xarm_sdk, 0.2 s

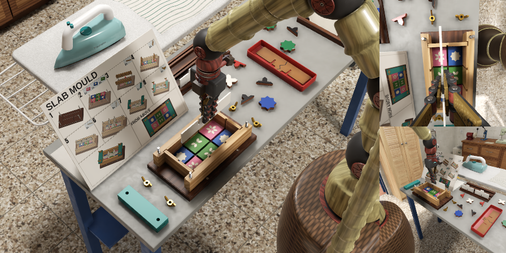R 506 46 989, 1 -1 -100, -100 0 -1, 3. Base. Camera -156 816 2207, 43 -45 -78, -73 -69 0
arm.set_servo_cartesian([506.3, 45.7, 988.5, -179.5, -0.4, -89.8])
arm.set_gripper_position(17)
base.move(0.0, 0.0, 0.0)

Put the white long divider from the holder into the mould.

arm.set_servo_cartesian([492.2, 74.0, 976.1, -179.9, 0.2, -89.7])
arm.set_gripper_position(0)
